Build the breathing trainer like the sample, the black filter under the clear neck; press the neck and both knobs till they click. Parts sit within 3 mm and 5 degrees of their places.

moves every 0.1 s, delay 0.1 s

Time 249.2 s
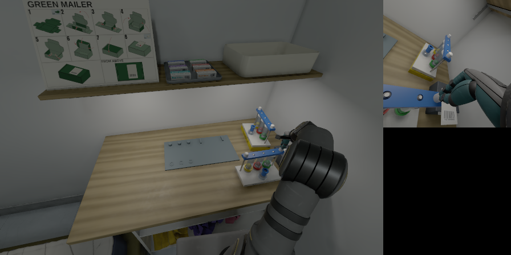C540 R616631379501600502540498592000t512534604i518539604m504539604e562558296

R499498499t502509497
R500489499t502510497i499496498m500499500
R496481495t502511496i499494497m500498499
R490473486t502512496i499492497
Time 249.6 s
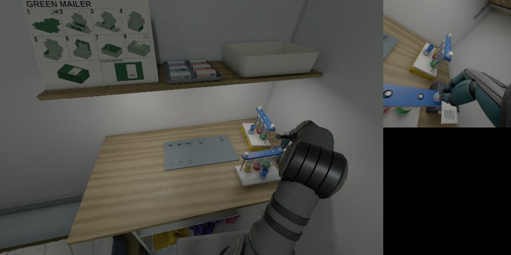C540 R612632374500600500541500591000t512535604i518541605m503540604e556559292

R482473474t502507497i499496498m500501499
R474474463t501491501i501511502m499513502
R470477457t501473501i500528501m499528502
R469480456t501469500i502534500m500528501
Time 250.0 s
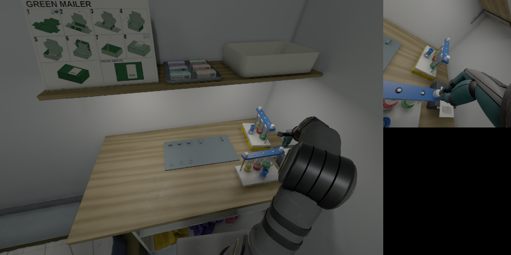C540 R607622365500600501541499591002t512532604i518545606m503547605e549552281

R473483460i499522498
R478487468i499512498m501512499
R485491478i499505499
Rt500498500
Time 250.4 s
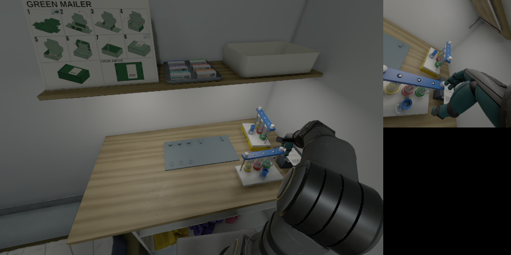C540 R598617353500600501541499591057t513504604i518574606m503573606e541549269

hold
hold
hold
hold
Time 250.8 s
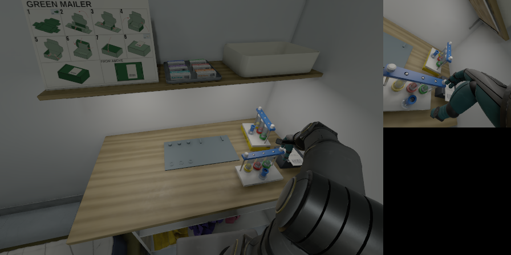C540 R597616351500600500541500591060t513503604i518576605m503576605e541549268

hold
hold
hold
hold
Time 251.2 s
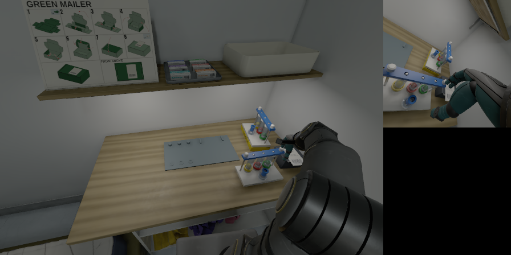C540 R597616351500600500541500591060t513503604i518576605m503576605e541549268

hold
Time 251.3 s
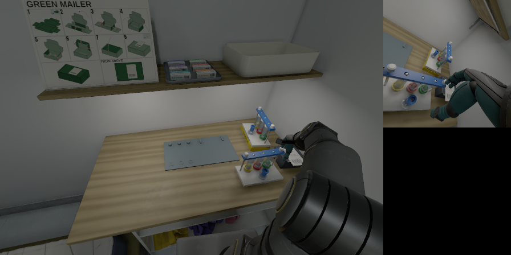C540 R597616351500600500541500591060t513503604i518576605m503576605e541549268

hold
hold
hold
hold
hold
hold
hold
hold
hold
hold
hold
hold
hold
hold
hold
hold
R500500500
hold
hold
hold
hold
R500500501
done
